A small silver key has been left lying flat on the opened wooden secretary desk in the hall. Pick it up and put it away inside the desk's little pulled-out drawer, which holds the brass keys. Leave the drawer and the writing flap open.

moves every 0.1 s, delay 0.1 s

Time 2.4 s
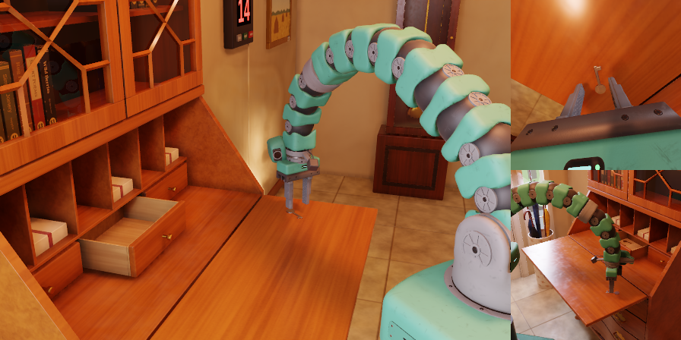C520 R525649574500600500416500445045e545541534

hold
hold
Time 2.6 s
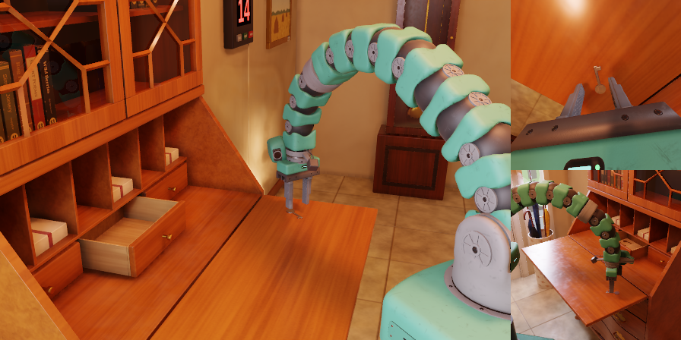C520 R525649574500600500416500445045e545541534

hold
R501498499
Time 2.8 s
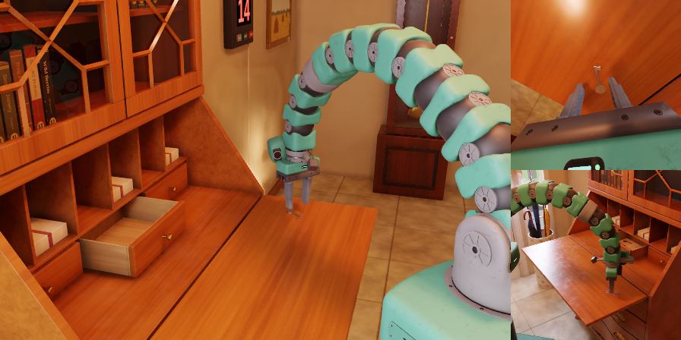C520 R525649574500600500416500445045e545541534

R501497499
hold
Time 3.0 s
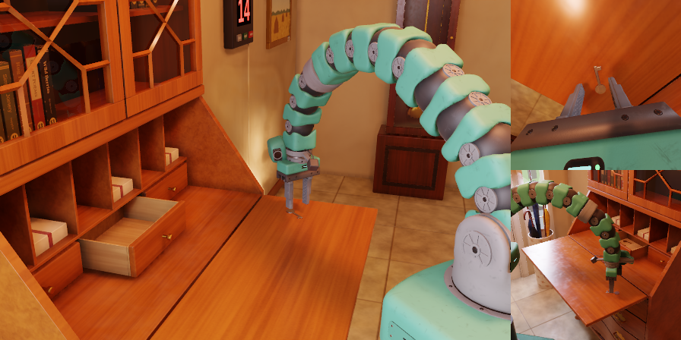C520 R525648574500600500416500445045e545541534

hold
R500500499
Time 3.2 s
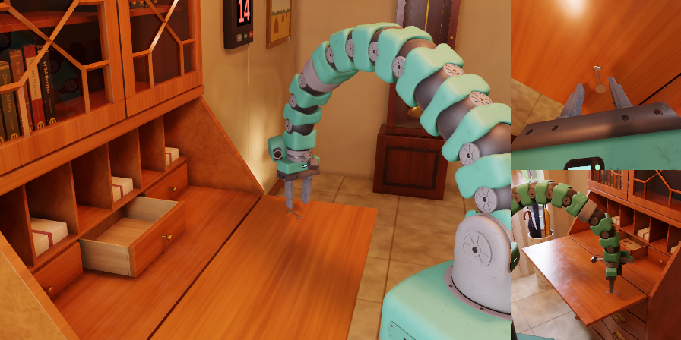C520 R525648574500600500416500445045e545541534

R500503498
R499508497
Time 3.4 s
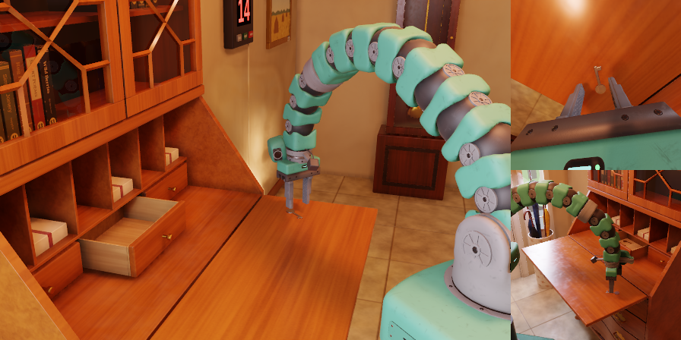C520 R525649574500600500416500445045e545541534

R499512498
R500513498
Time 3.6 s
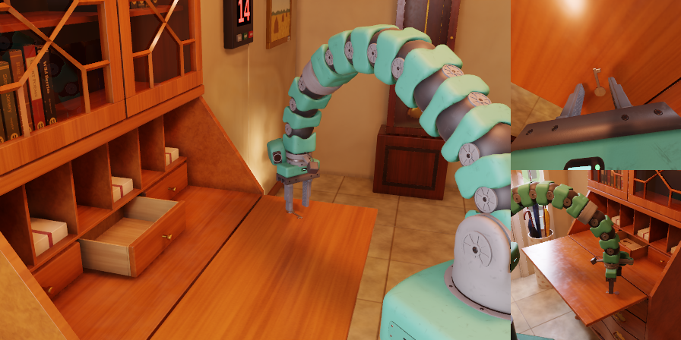C520 R525652573500600500416500445045e544543534

R500509499
R500504499
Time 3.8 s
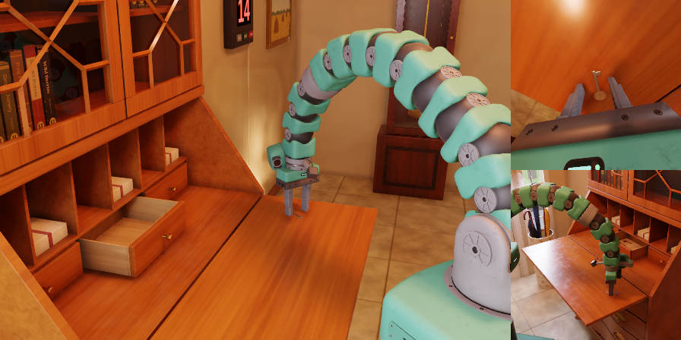C520 R525654573500600500416500445045e544545535

R500501499
R501499499500500500460
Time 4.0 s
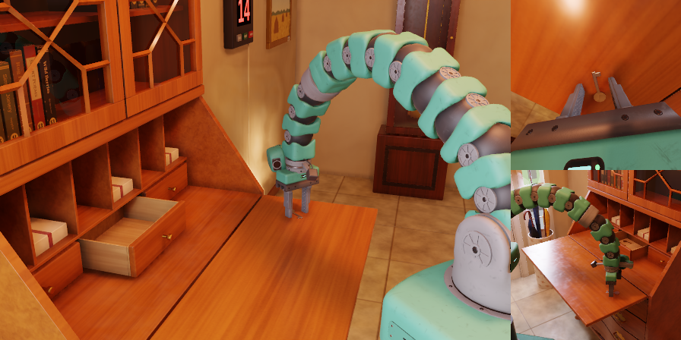C520 R525655573500600500416500445045e544546535

R500499499500500500460
R500499499500500500467
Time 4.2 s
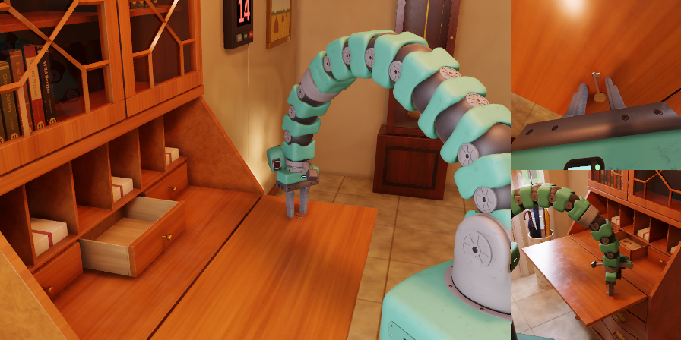C520 R525655573500600500416500445005e544546535

hold
hold
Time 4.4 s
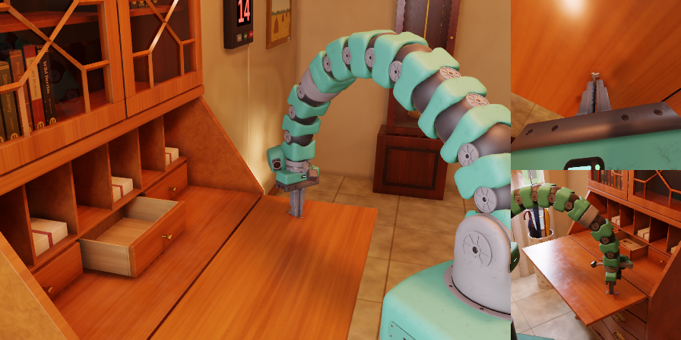C520 R525655573500600500416500445005e544546535

hold
hold
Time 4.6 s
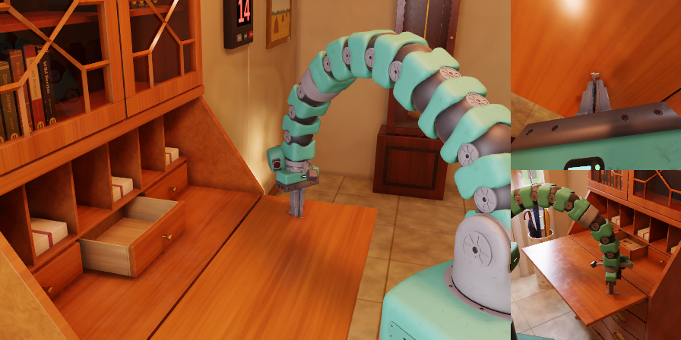C520 R525655573500600500416500445005e544546535

hold
R500491499500501500500
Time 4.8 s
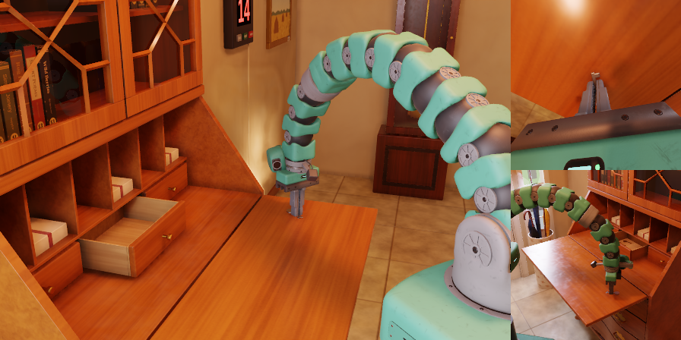C520 R525655573500600500416500445005e544546535

R497482498500503500500
R486471494500509501500
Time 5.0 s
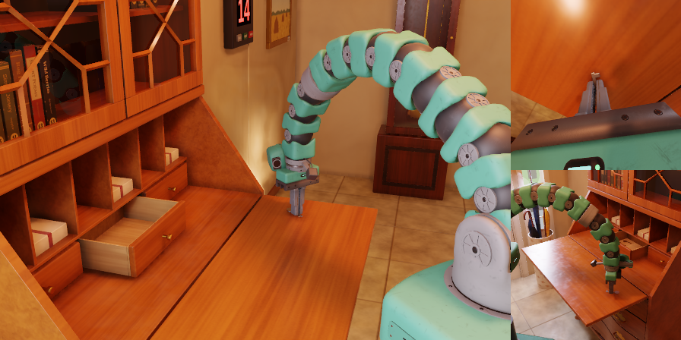C520 R524652573500600500415500447005e544543534

R473465489501514503500
R460467483501517505500
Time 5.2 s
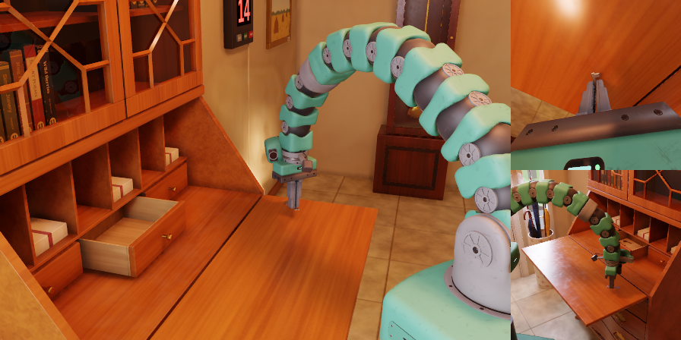C520 R519645571498600501410499456005e542538530

R452474479501519507500
R446479477501520508500
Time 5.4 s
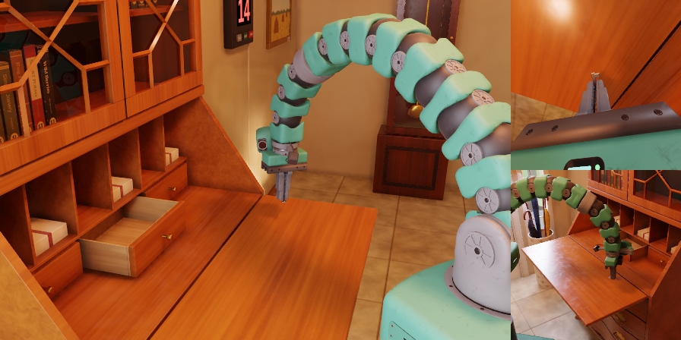C520 R509639566494600502405495469005e537534525

R445482477501520510500
R445486477500519511500
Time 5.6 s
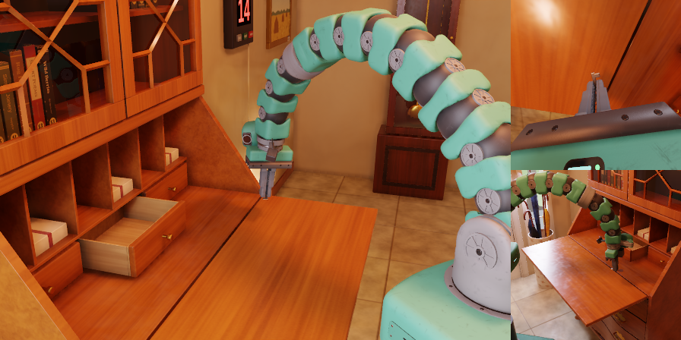C520 R497635561488599504402488483005e532531520

R445488476500519511500
R444489476499519511500
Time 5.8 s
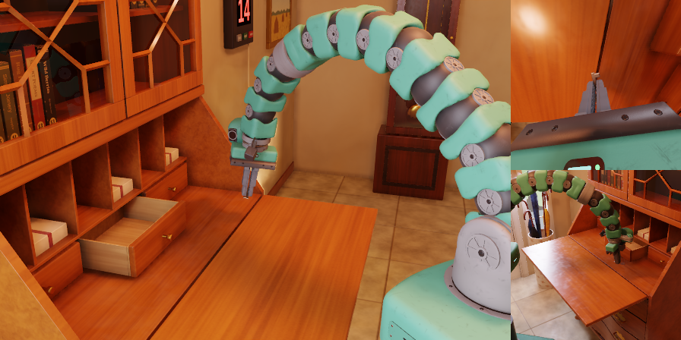C520 R485633556481598506402481497005e527530515

R444489477498519510500
R445490477497518508500
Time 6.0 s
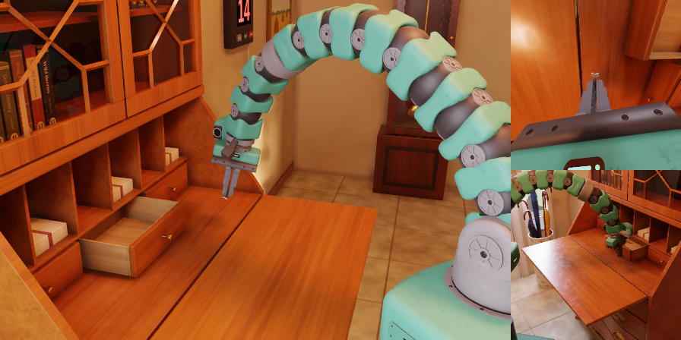C520 R473631551475596508404474511005e522530510

R444490476497517506500
R444491476498512504500
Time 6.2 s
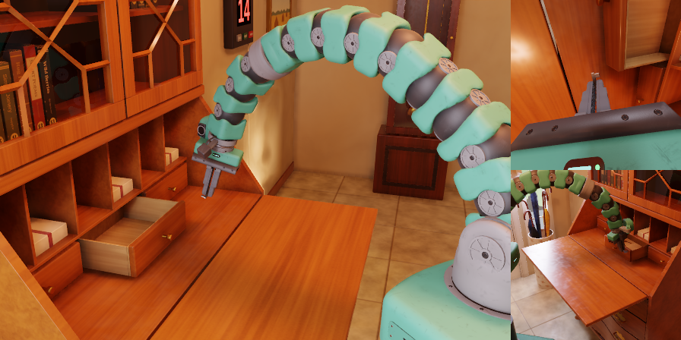C520 R461629546472596509408471524005e516531505

R445493476499505502500
R448501479
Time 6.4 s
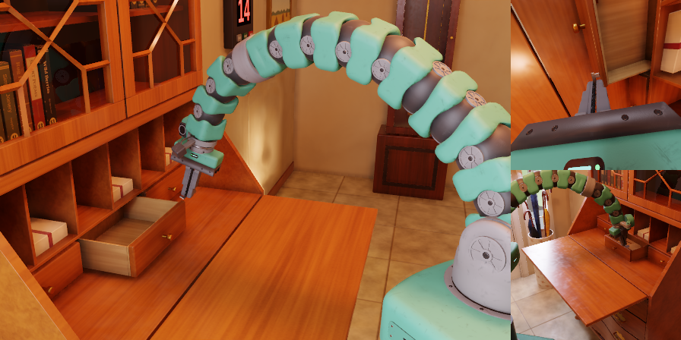C520 R449627541472595510409470529005e509534501

R454514483
R467531488498500498500
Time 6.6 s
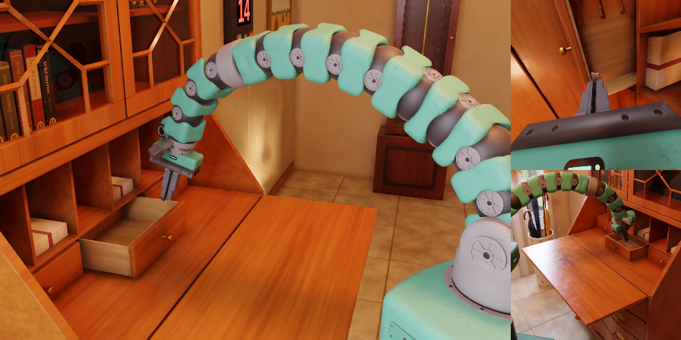C520 R439630537472595509409470529005e503540500

R478540494498500495500
R487543499498499493500e478547509
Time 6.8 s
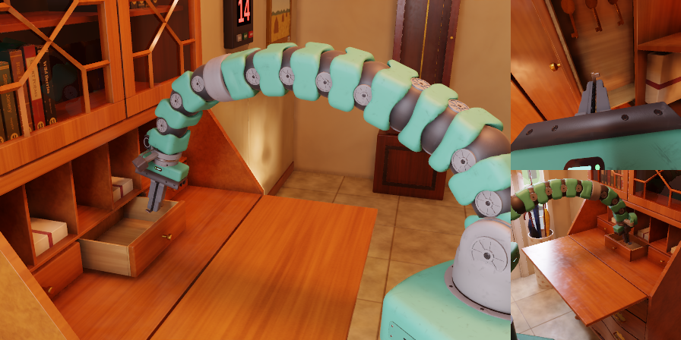C520 R434639535476597508408475530005e498550502

R493537501498499492500
R500526501498500494500
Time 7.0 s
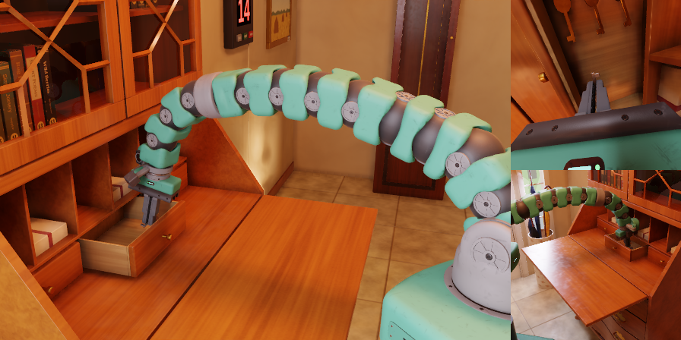C520 R432647535481598506406481530005e494560504

R501513502
R500505500
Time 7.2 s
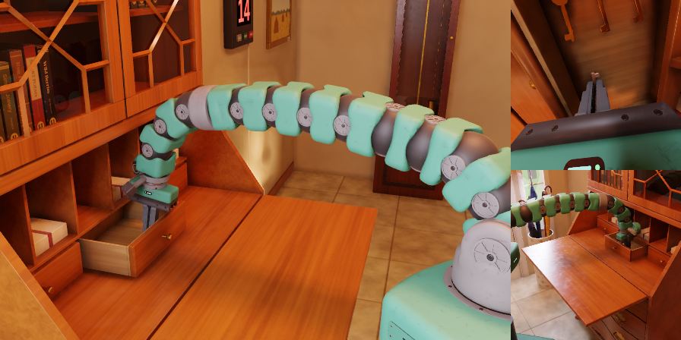C520 R432651535483598505406483530005e493564505

R499503500
hold
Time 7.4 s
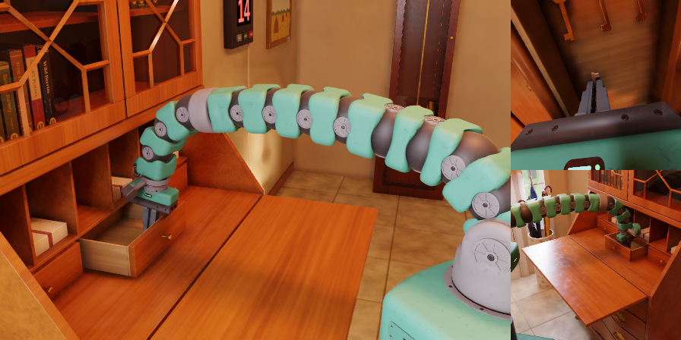C520 R432652535483598505406483530005e493565505

hold
hold
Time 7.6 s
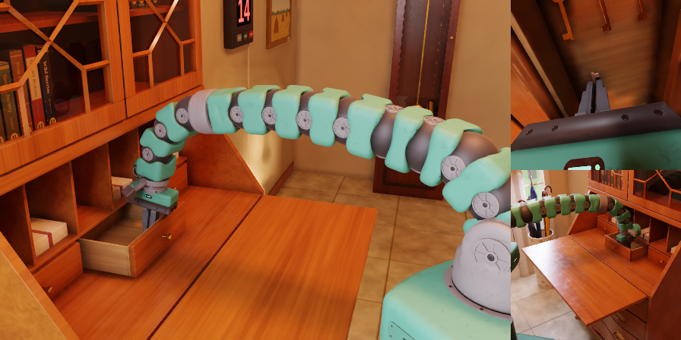C520 R432652536483598505406482530005e493565505

R501498500500500499510
hold
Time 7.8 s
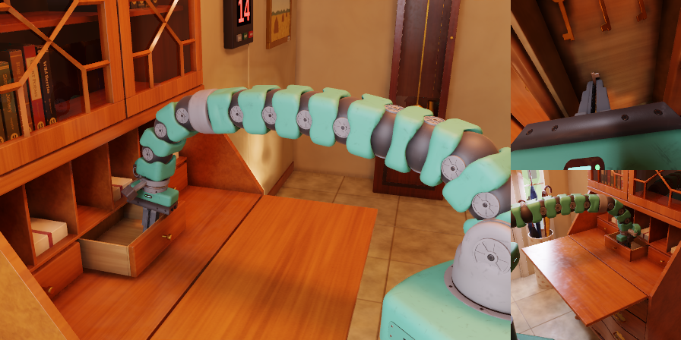C520 R432652536484599505406483530005e493565505

hold
hold
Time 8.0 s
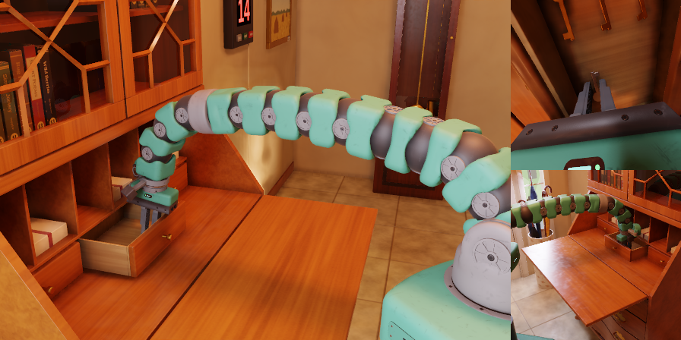C520 R432652536484599505406483530015e493565505

R501496499501500501500
R502489499
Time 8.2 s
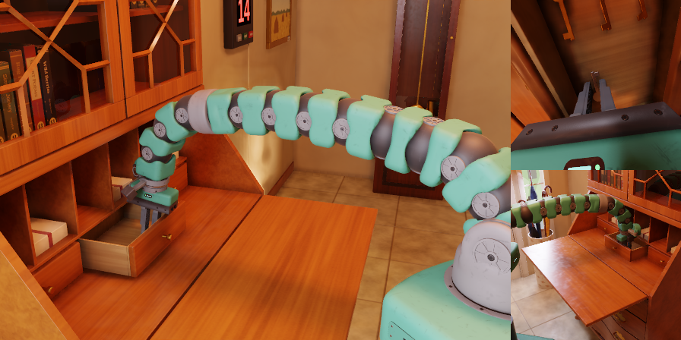C520 R432652536483598505406483530015e493564505

R503477498501500503500
R504467498502500507500
